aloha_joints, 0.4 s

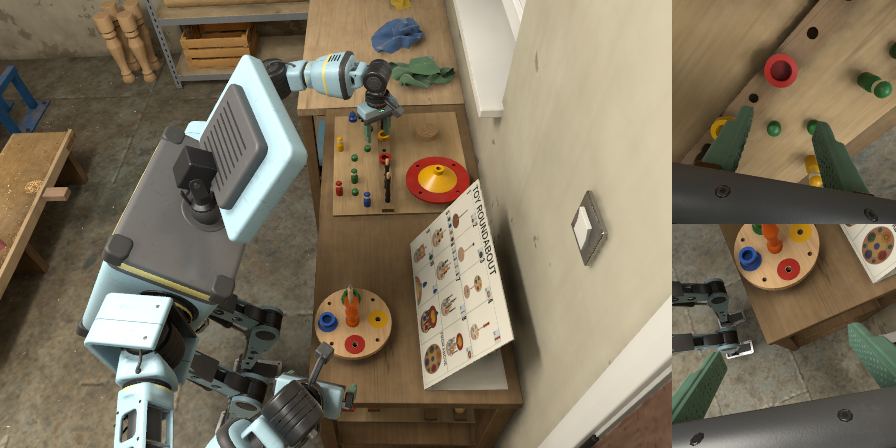R joints 125 76 -65 118 125 -87 -36, 411 -280 256, 4 54 -84, 100 -9 -1, 110. L joints 122 86 -82 95 92 -97 -44, 438 560 122, 0 -2 -100, -79 -61 2, 54. Torso joints 315. Base. Camera 550 -625 1190, -14 61 -78, 99 14 -6
[2.133, 1.501, -1.433, 1.654, 1.605, -1.691, -0.762, 0.49, 2.181, 1.334, -1.142, 2.064, 2.174, -1.517, -0.631, 1.00, 0.315, 0.000, 0.000, 0.000]

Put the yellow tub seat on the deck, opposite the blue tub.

[2.146, 1.456, -1.536, 1.344, 1.570, -1.607, -1.143, 0.49, 2.142, 1.330, -1.100, 2.064, 2.167, -1.525, -0.626, 1.00, 0.316, 0.000, 0.000, 0.000]
